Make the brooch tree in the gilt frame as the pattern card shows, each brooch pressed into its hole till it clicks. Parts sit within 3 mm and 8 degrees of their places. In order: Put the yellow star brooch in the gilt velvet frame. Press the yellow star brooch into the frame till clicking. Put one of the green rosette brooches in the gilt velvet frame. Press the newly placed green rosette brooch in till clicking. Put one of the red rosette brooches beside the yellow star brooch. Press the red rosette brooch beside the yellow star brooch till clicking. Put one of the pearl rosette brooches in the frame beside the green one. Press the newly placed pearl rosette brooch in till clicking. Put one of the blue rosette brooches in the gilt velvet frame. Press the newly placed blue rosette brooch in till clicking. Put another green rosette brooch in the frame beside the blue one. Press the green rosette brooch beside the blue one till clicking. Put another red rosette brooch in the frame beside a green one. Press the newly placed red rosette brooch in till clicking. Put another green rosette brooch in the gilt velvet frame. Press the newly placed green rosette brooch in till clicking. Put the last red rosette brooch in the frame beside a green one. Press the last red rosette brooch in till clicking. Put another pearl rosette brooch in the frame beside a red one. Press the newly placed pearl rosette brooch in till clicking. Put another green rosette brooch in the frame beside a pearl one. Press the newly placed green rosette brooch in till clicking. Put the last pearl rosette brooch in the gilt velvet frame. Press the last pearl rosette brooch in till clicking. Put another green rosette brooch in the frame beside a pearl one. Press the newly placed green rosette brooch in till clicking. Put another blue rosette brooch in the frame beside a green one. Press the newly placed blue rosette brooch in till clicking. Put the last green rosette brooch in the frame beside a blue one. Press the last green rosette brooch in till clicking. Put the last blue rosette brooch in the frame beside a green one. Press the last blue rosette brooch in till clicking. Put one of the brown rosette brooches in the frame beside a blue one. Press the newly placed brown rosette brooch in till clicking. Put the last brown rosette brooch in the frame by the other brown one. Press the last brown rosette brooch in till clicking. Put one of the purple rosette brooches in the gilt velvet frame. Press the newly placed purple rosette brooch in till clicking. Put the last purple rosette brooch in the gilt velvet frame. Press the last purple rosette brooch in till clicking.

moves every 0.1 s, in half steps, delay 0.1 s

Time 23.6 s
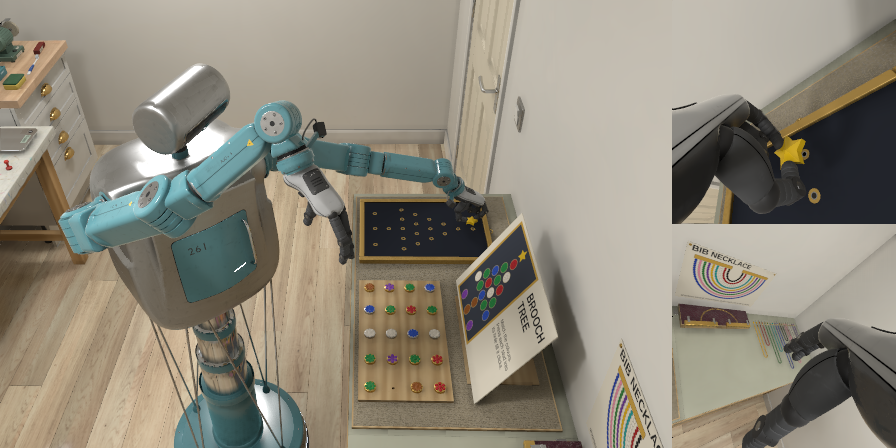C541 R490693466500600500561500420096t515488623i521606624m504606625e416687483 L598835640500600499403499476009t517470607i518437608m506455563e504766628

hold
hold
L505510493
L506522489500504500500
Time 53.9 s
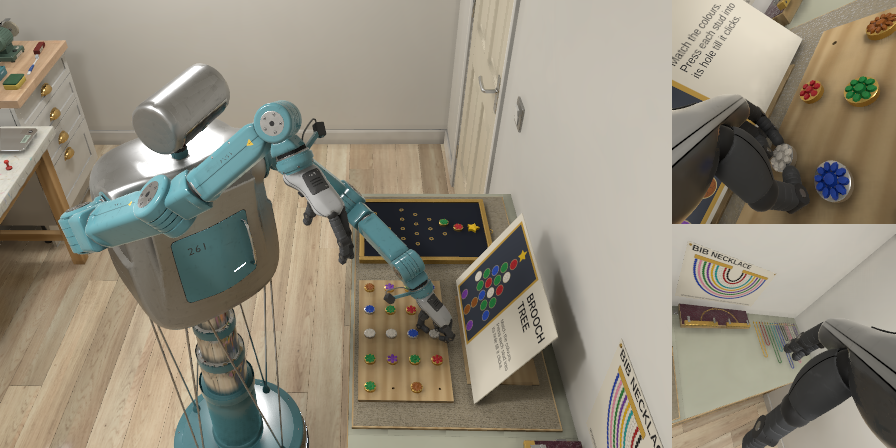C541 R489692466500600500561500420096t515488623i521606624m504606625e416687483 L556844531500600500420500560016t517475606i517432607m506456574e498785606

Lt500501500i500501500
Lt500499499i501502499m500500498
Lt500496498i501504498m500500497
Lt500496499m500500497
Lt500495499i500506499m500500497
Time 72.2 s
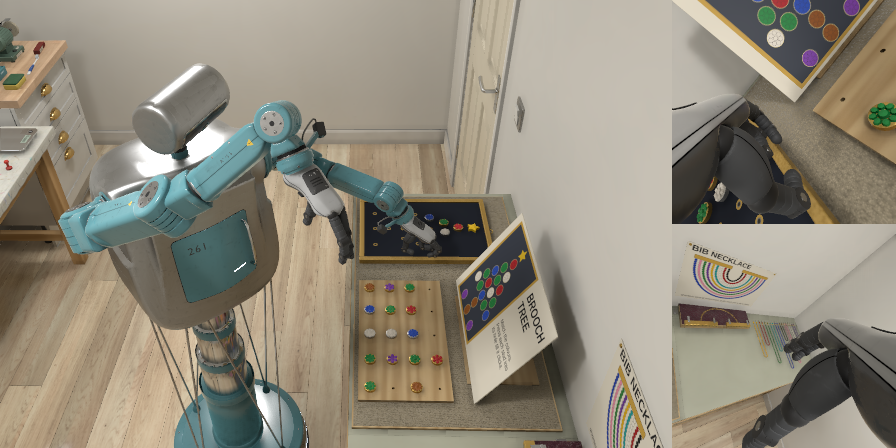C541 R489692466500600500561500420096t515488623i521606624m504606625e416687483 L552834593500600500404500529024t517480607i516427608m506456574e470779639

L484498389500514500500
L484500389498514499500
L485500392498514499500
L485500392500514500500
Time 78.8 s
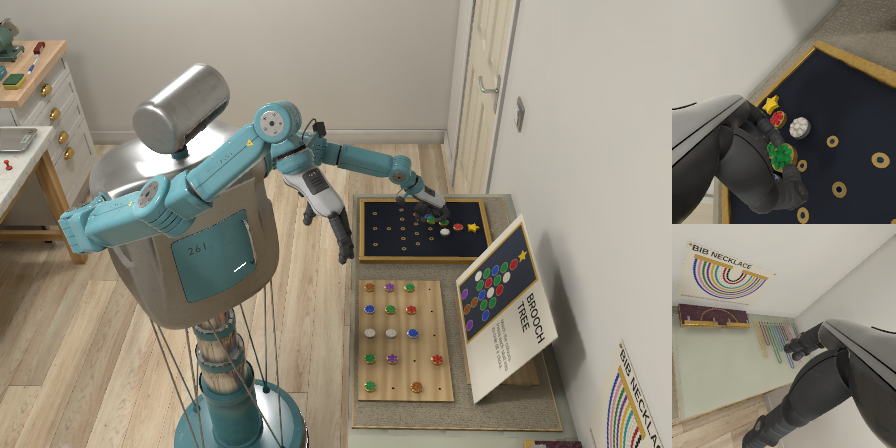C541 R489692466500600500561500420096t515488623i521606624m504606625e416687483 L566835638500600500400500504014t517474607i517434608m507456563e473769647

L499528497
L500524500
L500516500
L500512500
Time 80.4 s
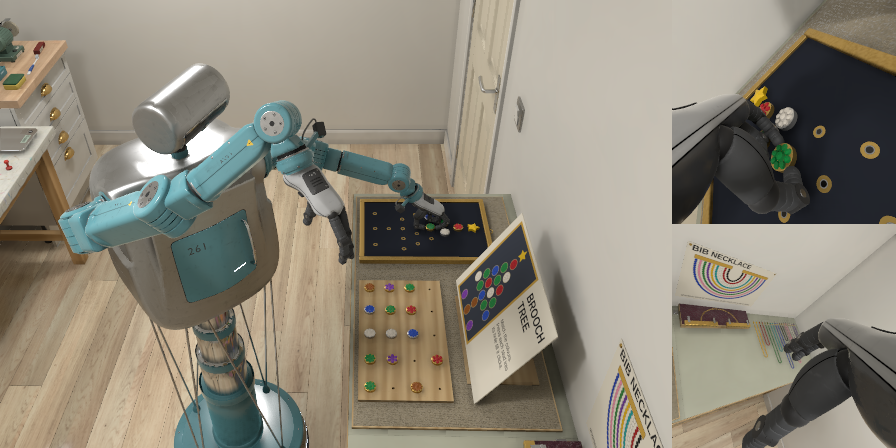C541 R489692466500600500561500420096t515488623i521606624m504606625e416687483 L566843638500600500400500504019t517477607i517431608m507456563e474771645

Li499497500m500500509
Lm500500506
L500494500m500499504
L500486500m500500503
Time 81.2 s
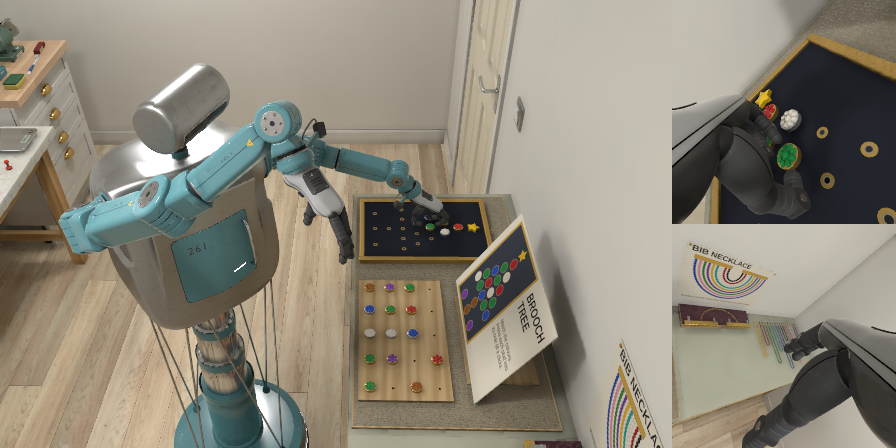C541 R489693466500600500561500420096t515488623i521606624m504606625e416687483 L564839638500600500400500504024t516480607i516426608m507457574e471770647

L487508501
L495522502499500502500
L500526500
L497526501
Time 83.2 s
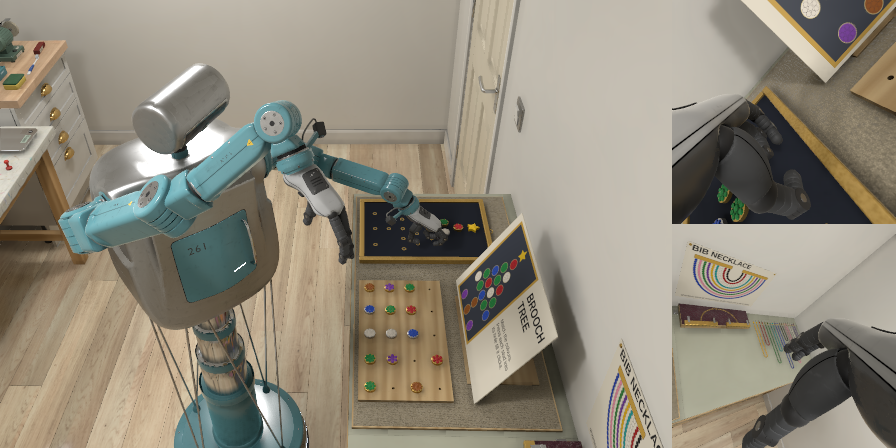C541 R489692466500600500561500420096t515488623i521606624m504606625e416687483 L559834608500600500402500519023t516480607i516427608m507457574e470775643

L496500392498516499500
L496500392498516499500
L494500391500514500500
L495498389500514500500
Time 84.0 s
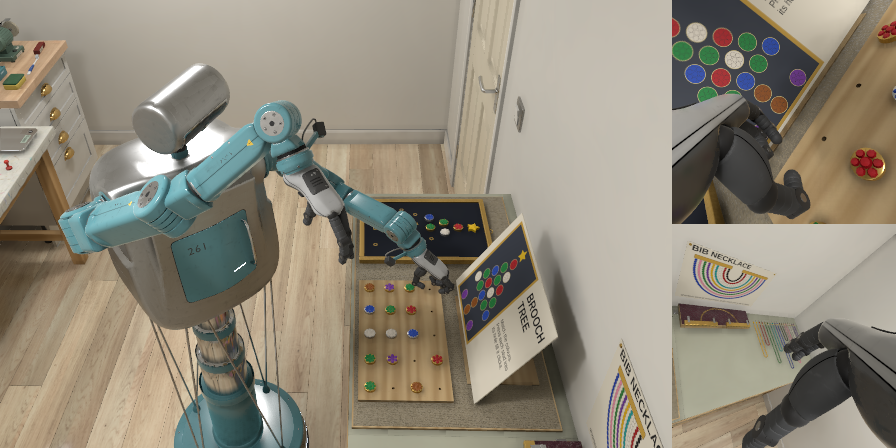C541 R489692466500600500561500420096t515488623i521606624m504606625e416687483 L557834560500600500408500539023t516480607i516427608m507457574e484786622

L495500389499514502500
L496498390498514499500
L496498392498516499500
L496502392500516500500
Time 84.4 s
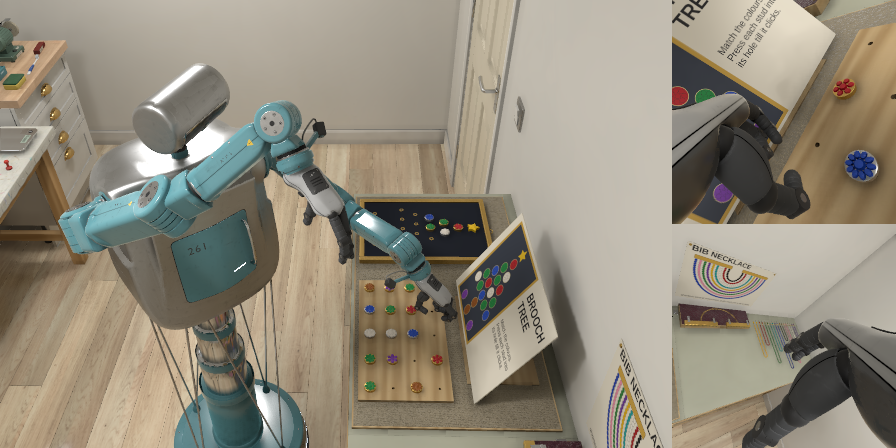C541 R489692466500600500561500420096t515488623i521606624m504606625e416687483 L556834536500600500413500549023t516480607i516427608m507457574e491789606

L495510393500514500500
L496518409498512499500
L496526437498510499500
L497524467498506499500
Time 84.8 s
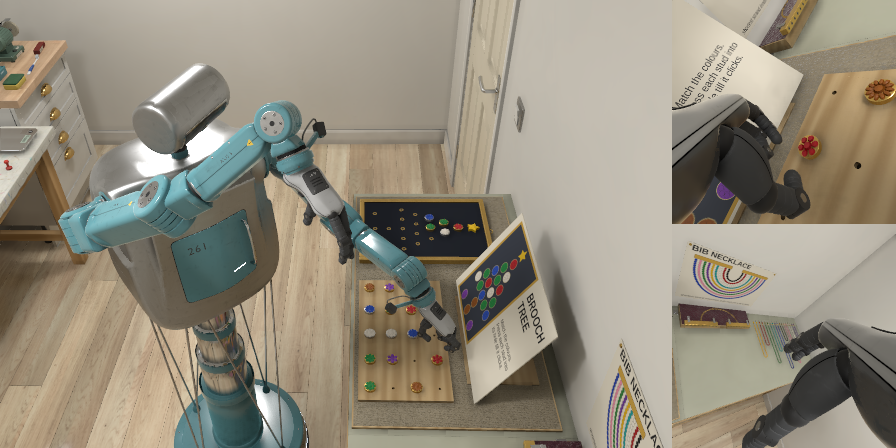C541 R489693465500600500561500420096t515488623i521606624m504606625e416687483 L556836514500600500419499558023t516480607i516427608m507457574e495790588

L500512489
L501502498
hold
hold
L499520502t501496500i501505500
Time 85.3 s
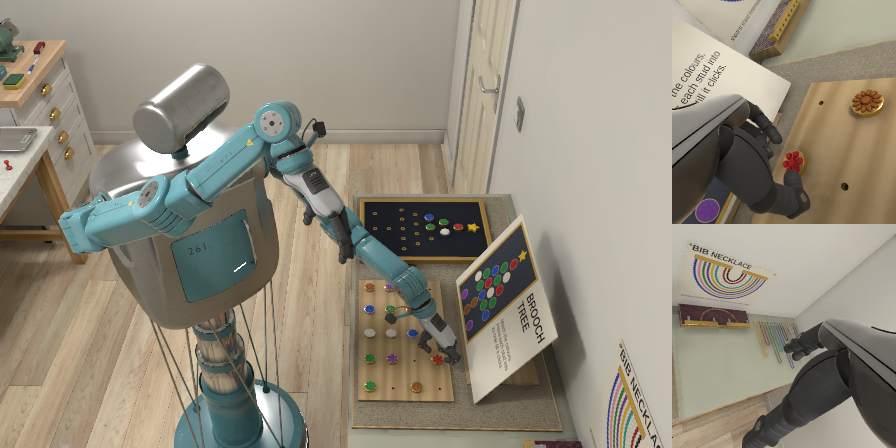C541 R489692466500600500561500420096t515488623i521606624m504606625e416687483 L555839509500600500420500560023t516480607i516427608m507457574e495790585

L499536502
L500530500t501495500i501505500
L500516500i500505500
L500506500i500505500
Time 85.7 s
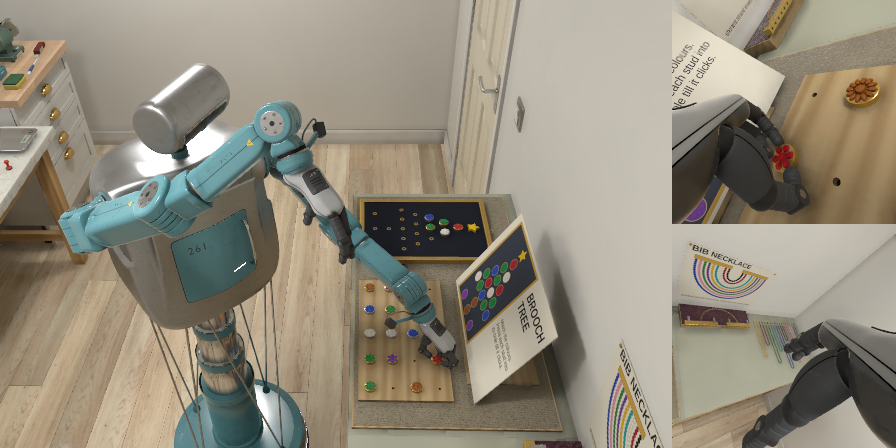C541 R489693466500600500561500420096t515488623i521606624m504606625e416687483 L555844510500600500420500560017t517476607i517431608m507457574e494790584

Lt499503500i500502500
Lt499501499i500501499m500500499
Lt500498498i501503498m500500497
Lt501495498i501504498
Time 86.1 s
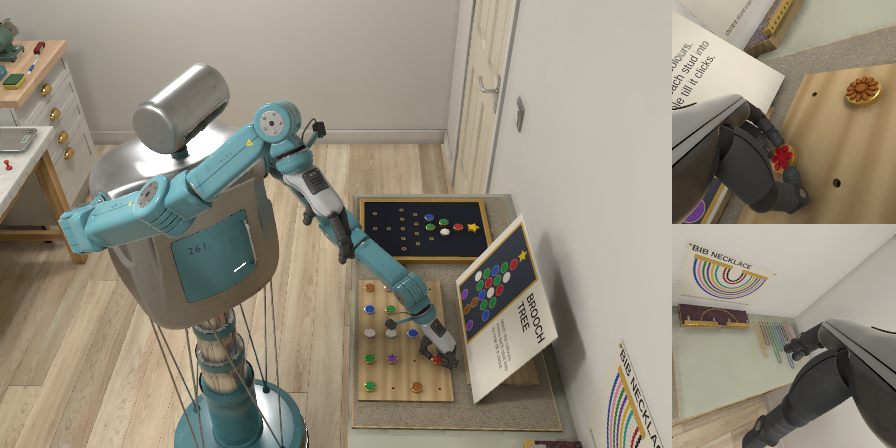C541 R489692466500600500561500420096t515488623i521606624m504606625e416687483 L556844509500600499420501560017t517477607i517434608m507457574e494790584

Lm500500497
Lt500495499i500505499m500500497
L500494500m500500497
L500486500t500496499i501506499m500500497
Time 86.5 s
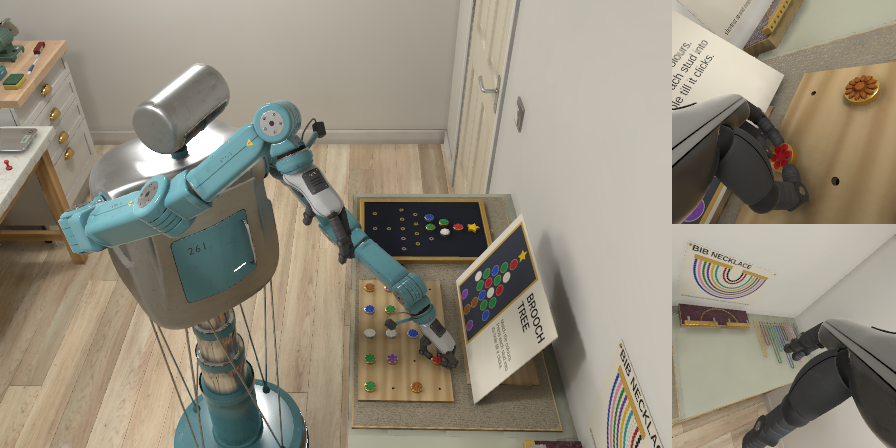C541 R489692466500600500561500420096t515488623i521606624m504606625e416687483 L555844510500600499420500560014t517474606i518434607m507457570e494790584

L500476500m500500497
L500470500
L500466500m500500497
L500468504
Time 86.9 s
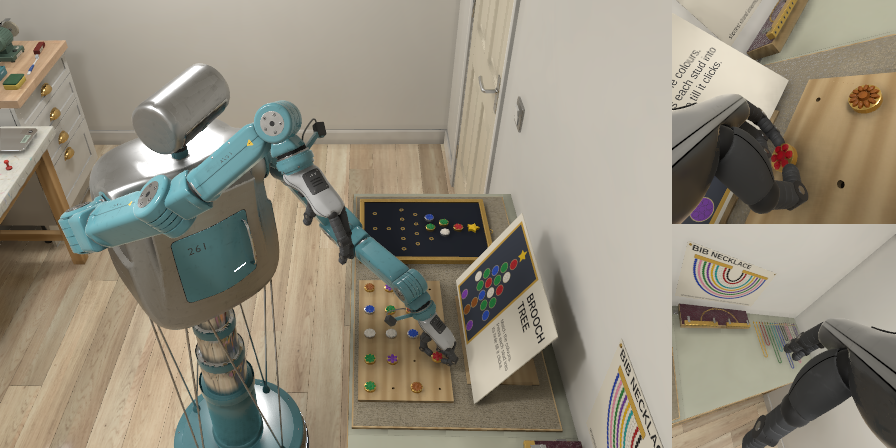C541 R489692466500600500561500420096t515488623i521606624m504606625e416687483 L555840510500600499420500560014t517474607i518434608m507457567e495790585

L502476529502496501500
L502484558502490501500i501506497m500499498
L502490586500488500500
L501496601500486500500
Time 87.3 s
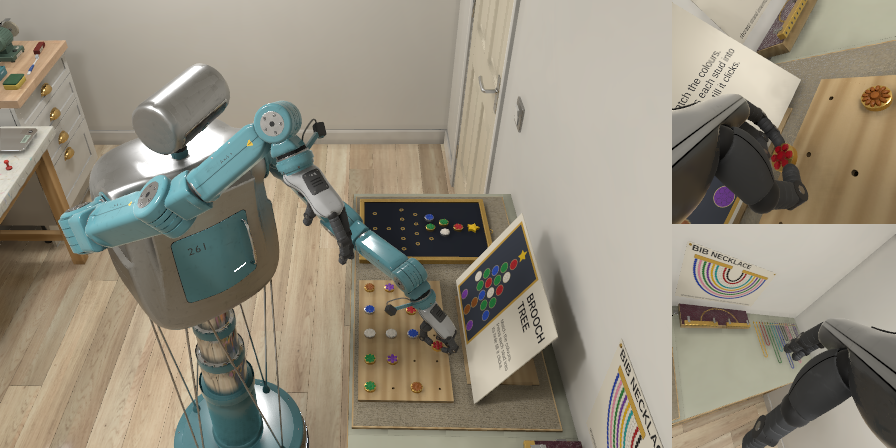C541 R489693465500600500561500420096t515488623i521606624m504606625e416687483 L556835516500600500418500558014t517474607i518434608m507456565e495790590

L503500606500484500500
L505500607500484500500
L505500607500484500500e480484582
L507500607502484501500
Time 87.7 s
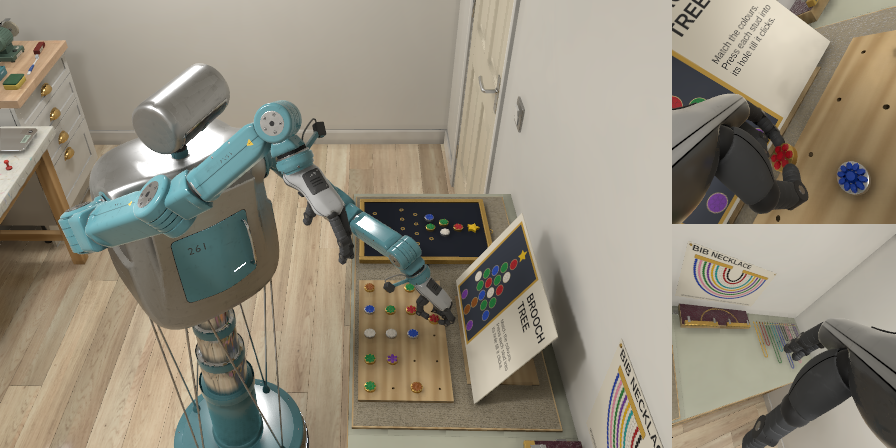C541 R489693466500600500561500420096t515488623i521606624m504606625e416687483 L556834538500600500412500548014t517474607i518434608m507456563e490789608

L507500607502484501500
L507502607500484500500
L509502606500484500500
L511500607502484501500
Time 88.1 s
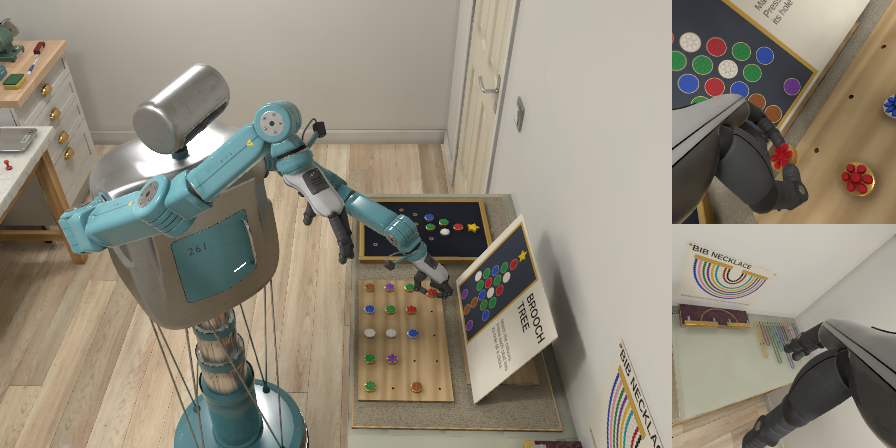C541 R489692466500600500561500420096t515488623i521606624m504606625e416687483 L557834562500600500407500537014t517474607i518434608m507456563e484785624

L511500607502484501500
L511500607500484500500
L511502607500482500500
L511502607500482500500
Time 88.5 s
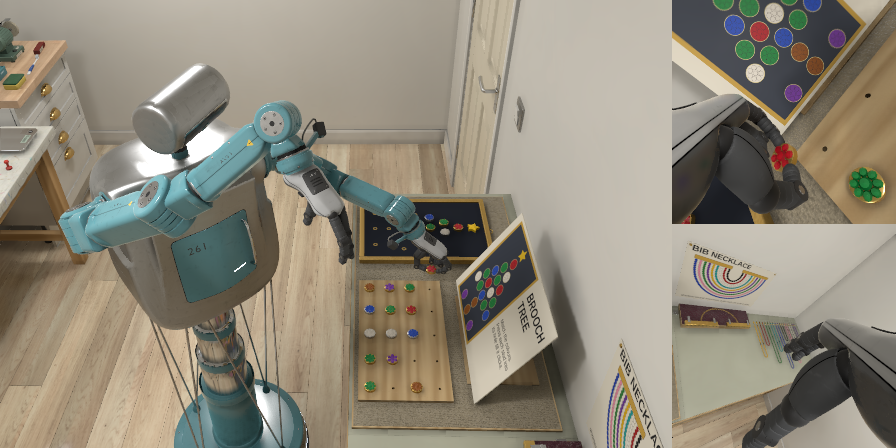C541 R489693466500600500561500420096t515488623i521606624m504606625e416687483 L560834585500600499403500526014t517474607i518434608m507456563e478780635

L514502606502484501500
L516500606502484501500
L516500604500484500500
L516504600500484500500
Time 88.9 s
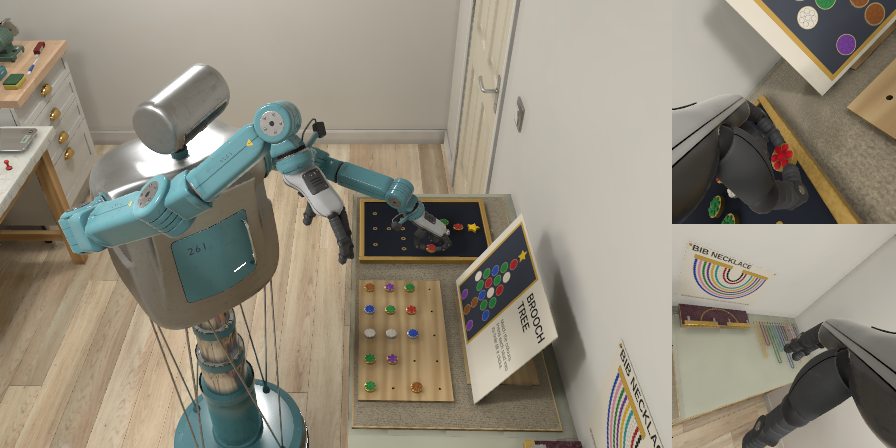C541 R489692466500600500561500420096t515488623i521606624m504606625e416687483 L563834608500600500401500514014t517474607i518434608m507456563e473775642

L512506581503488499500
L509506557503492499500
L504504529
L504502508500498500500
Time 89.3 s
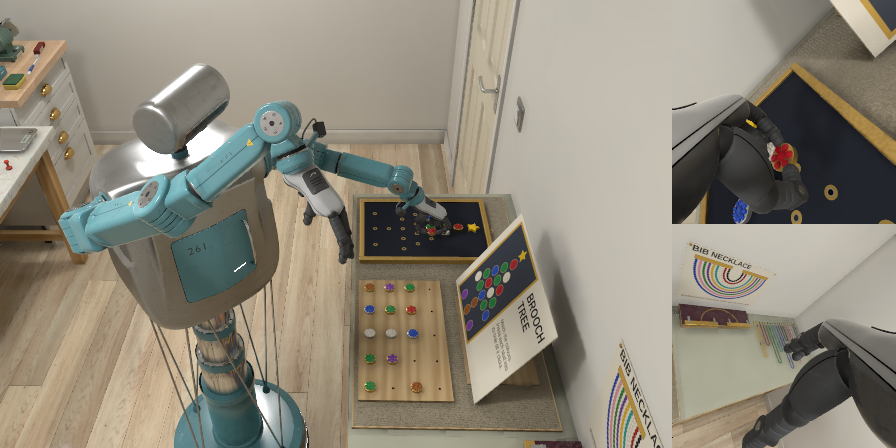C541 R489692466500600500561500420096t515488623i521606624m504606625e416687483 L565835626500600500400500505014t517474607i518434608m507456563e472772645

hold
hold
L498512499
L499524497
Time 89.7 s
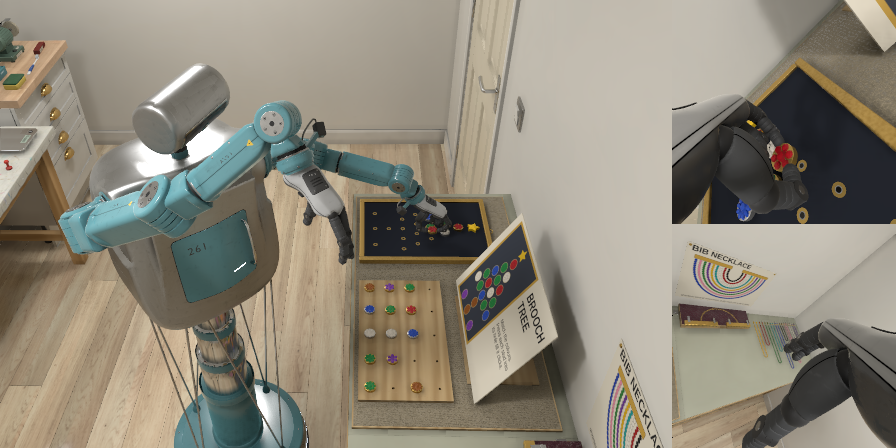C541 R489692466500600500561500420096t515488623i521606624m504606625e416687483 L566835627500600500400500504014t517474607i518434608m507456563e473772645

L499526497
L500522500
L500518500
L500514500
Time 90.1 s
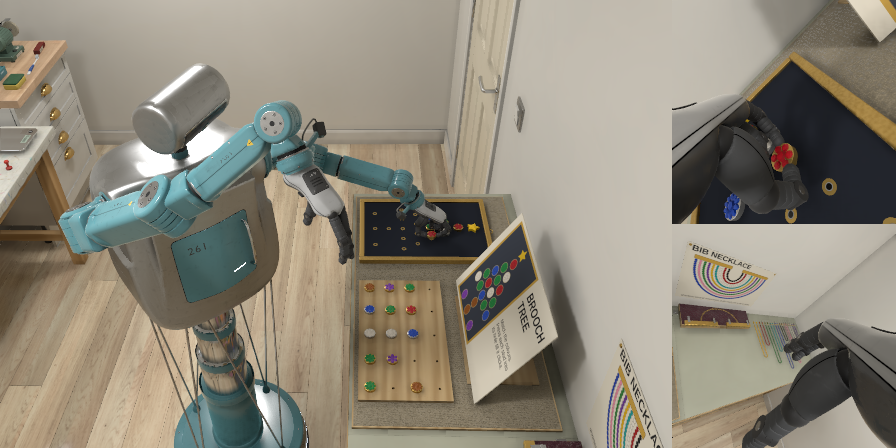C541 R489692466500600500561500420096t515488623i521606624m504606625e416687483 L565840626500600500400500504014t517474607i518434608m507456563e473774643

hold
L498504499
hold
hold
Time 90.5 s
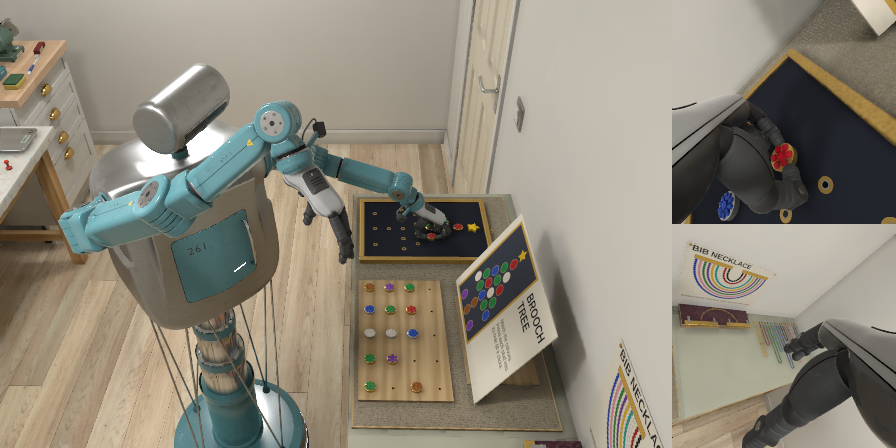C541 R489692466500600500561500420096t515488623i521606624m504606625e416687483 L565842626500600500400500504014t517474607i518434608m507456563e473775642

Lt500497499i500505498
Lt500499500i500502500
Lt500501500i500499500
Lt500502500
Lt500503500i500498500
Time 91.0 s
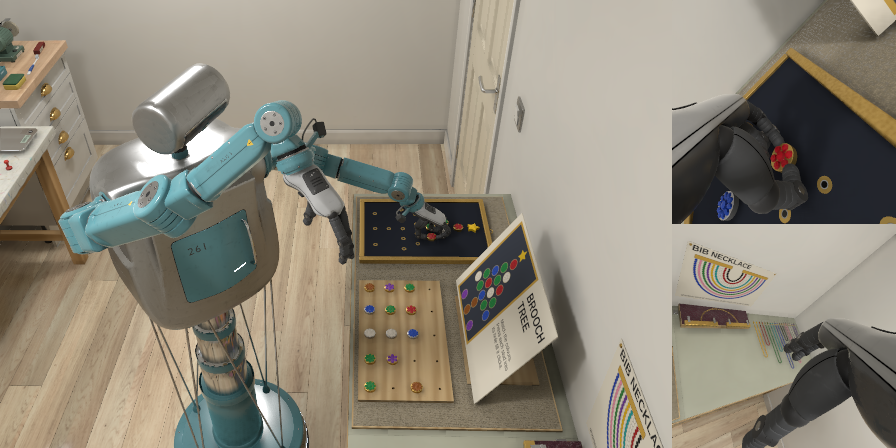C541 R489693466500600500561500420096t515488623i521606624m504606625e416687483 L565842626500600500400500504015t517474607i517433608m507456563e473775642

Lt500503500i500498499
Lt499505500i499494500m500500502
Lt499503500i499495500m500501506
Li499497500m500500506
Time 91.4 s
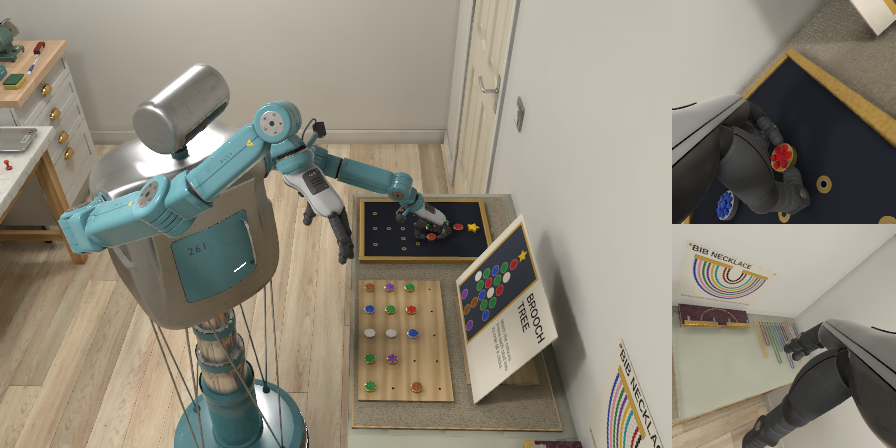C541 R489692466500600500561500420096t515488623i521606624m504606625e416687483 L565842626500600500400500504020t517478607i517430608m507456564e473775642

Lm500500506
L500498500m500500505
L500492500m500501504
L497484501m500500503
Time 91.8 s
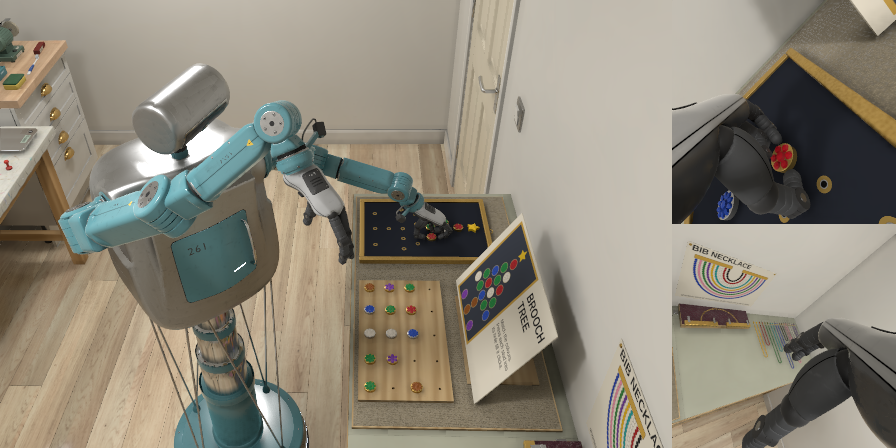C541 R489692466500600500561500420096t515488623i521606624m504606625e416687483 L565842626500600500400500504023t516480607i516427608m507456571e473775642

L486480503
L472482507
L473490505
L480502503
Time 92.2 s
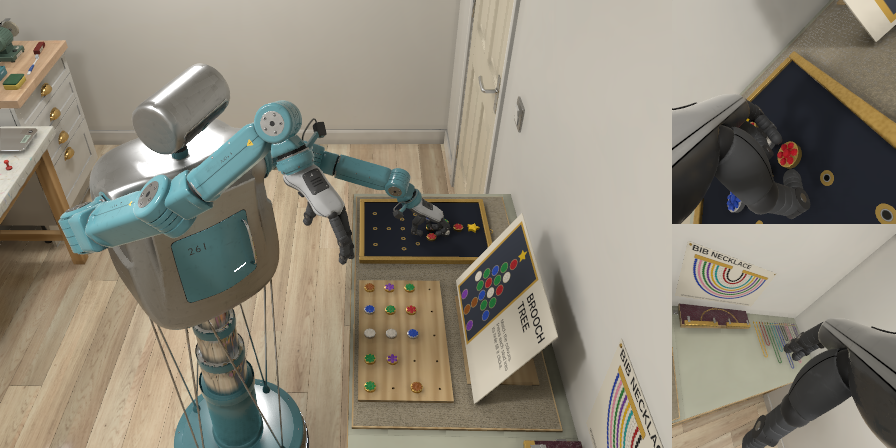C541 R489693466500600500561500420096t515488623i521606624m504606625e416687483 L562839627500600500400500504023t516480607i516427608m507456574e470773644

L491516501
L498526499
L500524500
L496526500
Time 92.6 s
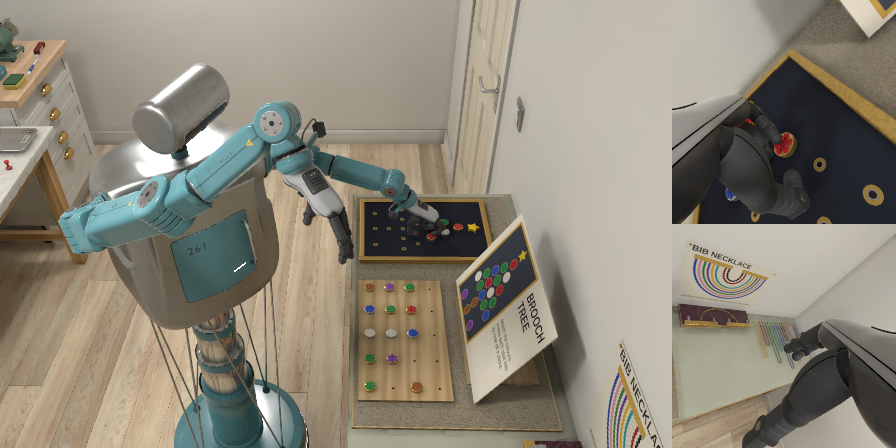C541 R489692466500600500561500420096t515488623i521606624m504606625e416687483 L560840627501600500400501504023t516480607i517428606m507456574e467774644

L495524502i499497504
hold
Li499496506
Li498495506
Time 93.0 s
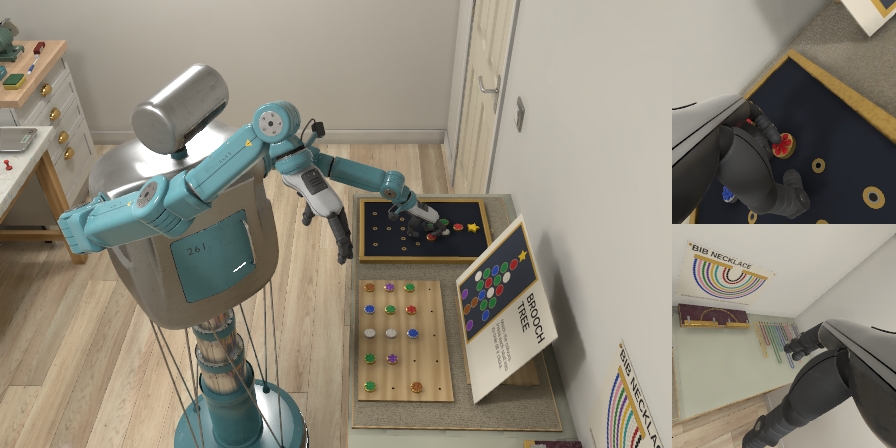C541 R489692465500600500561500420096t515488623i521606624m504606625e416687483 L561841627502600500400502504022t516480607i517429604m507456574e467775644

L493518502
L493502502i498494507
L493484497i498493506
L488474476500504504500i499494505
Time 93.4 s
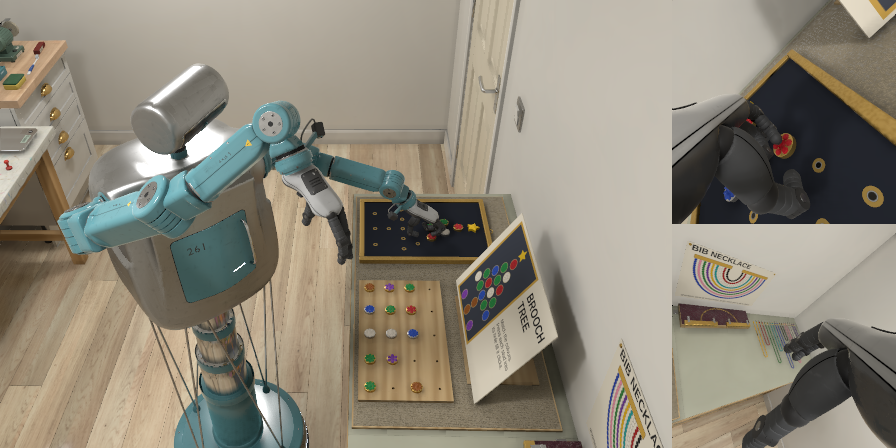C541 R489693465500600500561500420096t515488623i521606624m504606625e416687483 L560840627502600500400502504023t516480607i517428607m507456574e467774644

L483470449499508502500i500498501
L473476419500510500500i501503497
L464488401500512500500i501504496
L463496394500514500500
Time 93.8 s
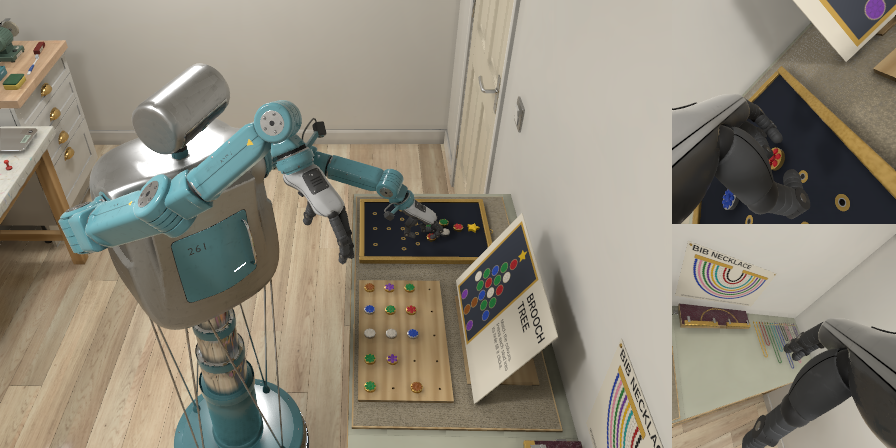C541 R489692466500600500561500420096t515488623i521606624m504606625e416687483 L556835617500600500400500509025t516480607i516423611m507456574e464775644

L463498394500514500500e500522478
L463500394499514502500
L463500394499514502500
L463500394500514500500
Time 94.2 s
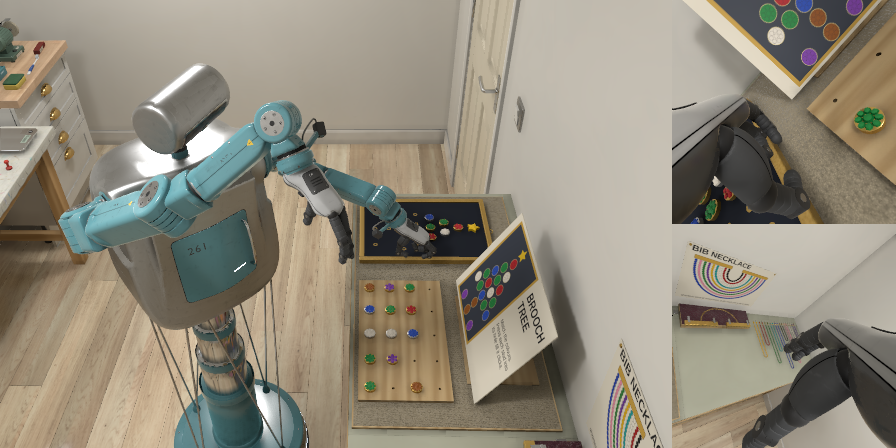C541 R489692466500600500561500420096t515488623i521606624m504606625e416687483 L548834594500600500402500519024t516480607i517426608m507456574e463780639

L461500394500514500500
L463500394499514502500
L463500394499514502500
L463500394500512500500
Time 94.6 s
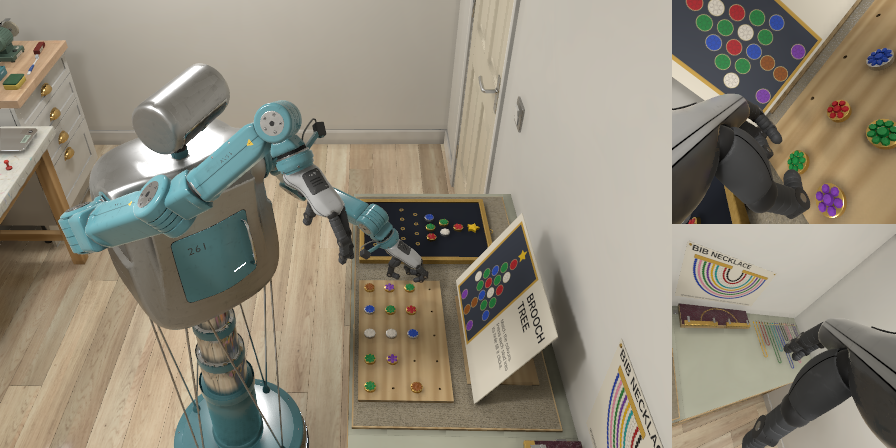C541 R489692466500600500561500420096t515488623i521606624m504606625e416687483 L540834571500600500404500529024t516480607i517426608m507456574e465787630

L463500394498512499500
L461500394498514499500
L461500394500514500500
L463500394499514502500
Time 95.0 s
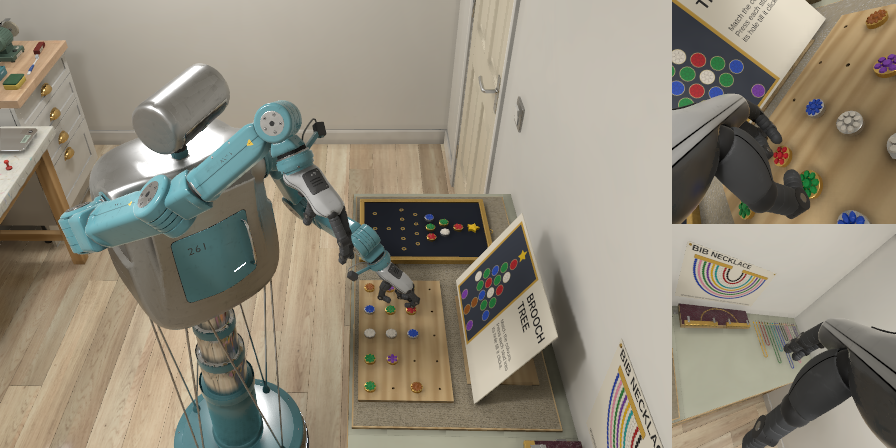C541 R489692466500600500561500420096t515488623i521606624m504606625e416687483 L532834548501600500407501538024t516480607i517426608m507456574e467794617

L463500394499514502500
L463500394500514500500
L463500394500514500500
L461500394498514499500e511506425
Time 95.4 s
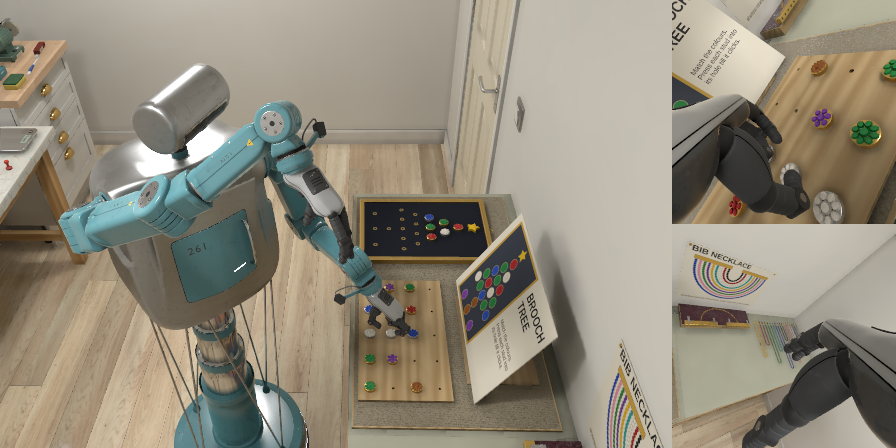C541 R489692466500600500561500420096t515488623i521606624m504606625e416687483 L522834522500600500412500548024t516480607i517426608m507456574e470800596

L461500394498514499500e527498433
L462504396499514502500e539490436
L466512404499512502500e535488436
L472522426498510499500e526488452
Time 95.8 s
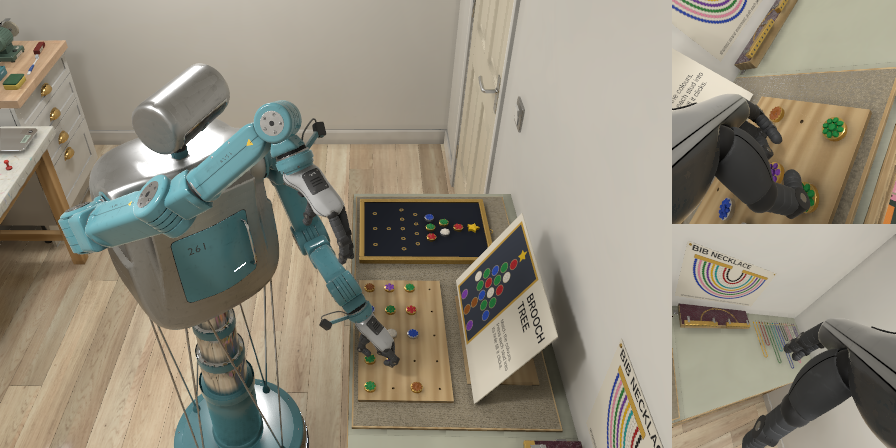C541 R489692466500600500561500420096t515488623i521606624m504606625e416687483 L515834502500600500417500556024t516480607i517426608m507456574e474799584

L481528452498508499500e522490474
L492520480e514494490
hold
L500500500
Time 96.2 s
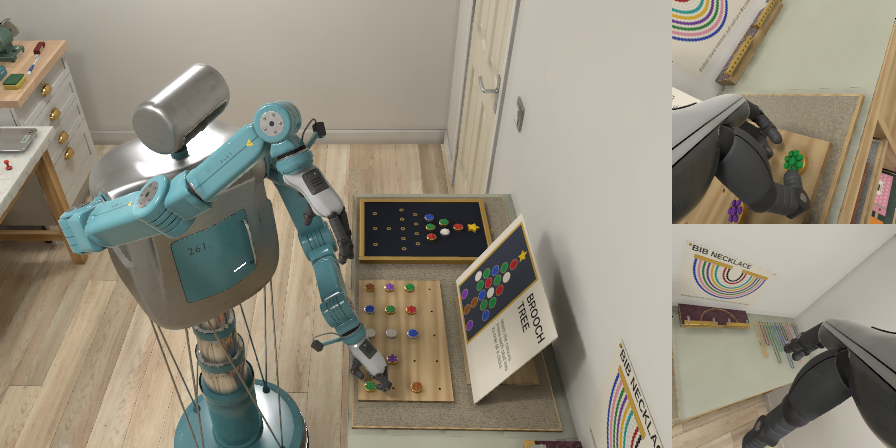C541 R489693466500600500561500420096t515488623i521606624m504606625e416687483 L511839490501600500420500560024t516480607i517426608m507456574e479797577

L500500500
L500504500t500499500i500503500
L500520500t501497500i501505500
L500532500
